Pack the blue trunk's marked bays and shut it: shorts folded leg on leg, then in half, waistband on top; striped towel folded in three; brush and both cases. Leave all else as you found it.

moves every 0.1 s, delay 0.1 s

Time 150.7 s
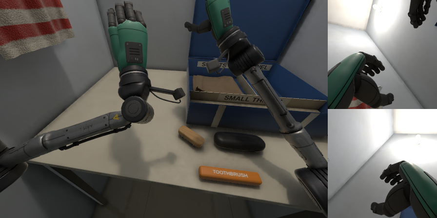C541 R517504364440501580487401491057t515511624i521583625m504583626r487583622l473585609e588571268 L479514342464496593482598497057t515489624i521418625m504417626r487417622l472414609e410561273 E500522

Re508493500
hold
Re507492500
R499500499
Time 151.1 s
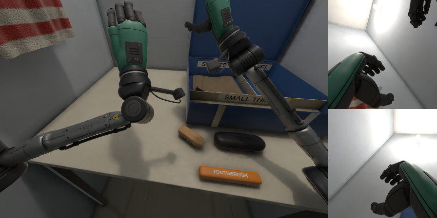C541 R517503364440501580487401491057t515511624i521583625m504583626r487583622l473585609e591568268 L479514342464496593482598497057t515489624i521418625m504417626r487417622l472414609e410561273 E500522

Re508491500
hold
Re509489500
hold
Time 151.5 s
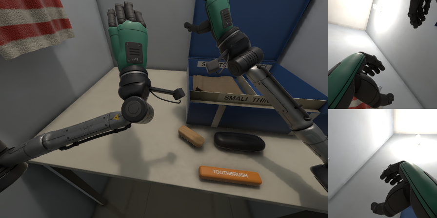C541 R517504364440500580487401491057t515511624i521583625m504583626r487583622l473585609e593565268 L479514342464496593482598497057t515489624i521418625m504417626r487417622l472414609e410561273 E500522

Re511486500
R499500499e513482500
Re514479500
R499499500500499499500e513477499
